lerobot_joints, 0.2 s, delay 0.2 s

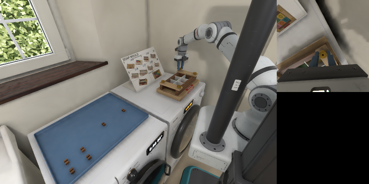R joints -40 59 54 0 67 -12, 610 460 967, -1 0 -100, 78 -62 0, 27. Torso joints 559. Base. Camera -476 215 1424, 70 46 -54, 51 -86 -7
{"j1.pos": -39.9, "j2.pos": 59.3, "j3.pos": 53.8, "j4.pos": 0.1, "j5.pos": 67.3, "j6.pos": -11.8, "grip.pos": 24, "t1.pos": 559.2, "forward.pos": 0.0, "left.pos": 0.0, "turn_left.pos": 0.0}

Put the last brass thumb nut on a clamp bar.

{"j1.pos": -39.9, "j2.pos": 60.0, "j3.pos": 53.8, "j4.pos": 0.1, "j5.pos": 66.6, "j6.pos": -11.8, "grip.pos": 0, "t1.pos": 559.2, "forward.pos": 0.0, "left.pos": 0.0, "turn_left.pos": 0.0}
